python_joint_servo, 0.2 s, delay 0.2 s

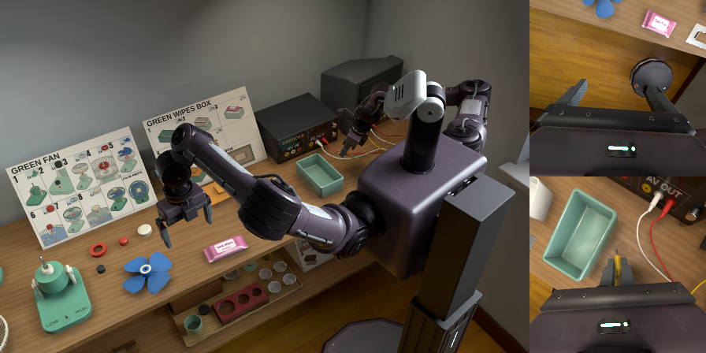R joints 82 67 -91 104 -59 -5 97, 532 -272 95, 32 23 -92, 46 -89 -6, 11. L joints 7 138 -6 104 -79 47 103, 361 469 354, 0 0 -100, 0 -100 0, 110. Torso joints 694. Base. Camera -415 776 1254, 60 -43 -67, -62 -78 -5
right.servo_j([1.426, 1.176, -1.586, 1.810, -1.028, -0.090, 1.698])
right.gripper.move(0.011)
left.servo_j([0.130, 2.405, -0.107, 1.821, -1.387, 0.814, 1.797])
left.gripper.move(0.110)
torso.move(0.694)
base.move(0.000, 0.000, 0.000)

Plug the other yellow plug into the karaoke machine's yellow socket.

right.servo_j([1.441, 0.898, -1.572, 1.611, -1.082, -0.398, 2.232])
right.gripper.move(0.000)
left.servo_j([0.131, 2.410, -0.106, 1.818, -1.390, 0.820, 1.792])
torso.move(0.692)
